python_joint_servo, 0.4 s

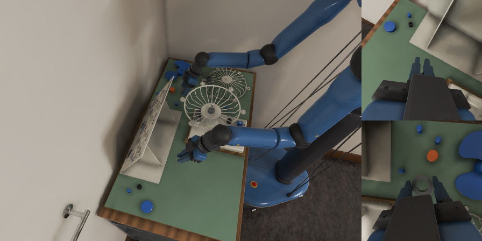R joints -16 25 67 0 -70 0, 648 -56 883, 36 10 -93, 27 -96 0, 54. L joints 20 0 105 0 -65 0, 551 384 947, 61 22 -76, 34 -94 0, 12. Torso joints 766. Base. Camera 453 770 1806, 14 -55 -82, -97 -26 0
right.servo_j([-0.275, 0.440, 1.163, -0.001, -1.222, -0.002])
right.gripper.move(0.054)
left.servo_j([0.346, 0.008, 1.834, 0.005, -1.141, -0.003])
left.gripper.move(0.012)
torso.move(0.766)
base.move(0.000, 0.000, 0.000)

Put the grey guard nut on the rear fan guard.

right.servo_j([-0.361, 0.472, 1.442, 0.001, -1.569, 0.006])
right.gripper.move(0.044)
